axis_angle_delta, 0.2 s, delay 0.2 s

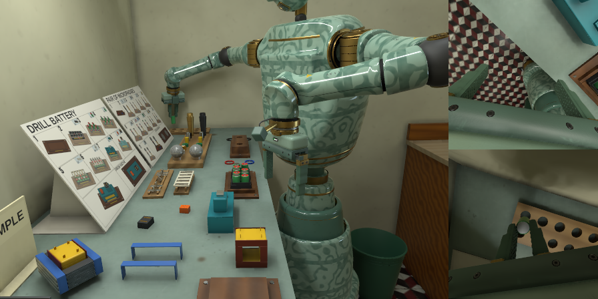R 289 -738 896, 0 -25 -97, -100 1 0, 21. L 378 309 901, 0 0 -100, 0 -100 0, 110. Base. Camera 828 879 1198, -44 -85 -29, -88 47 -3

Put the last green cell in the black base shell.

right position: -0.5 3.0 8.2; rotation: 0.18 0.23 0.96 8.9; gripper: 0.0
left position: 0.0 0.0 0.0
base: 0.0 0.0 0.0
